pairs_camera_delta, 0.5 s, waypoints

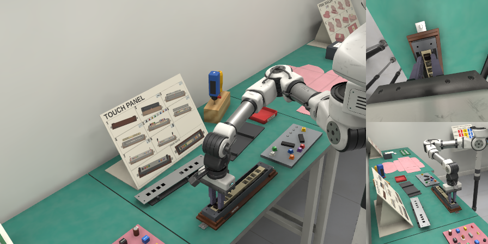R 109 258 1238, 6 85 52, -73 -32 60, 21. Base. Camera 919, -6 -85 -52

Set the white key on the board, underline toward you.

position x=+48 y=-59 z=+37 rotation rx=+1.7 ry=+24.1 rz=+14.4 | base forward=+0 left=+0 turn_left=+0.0
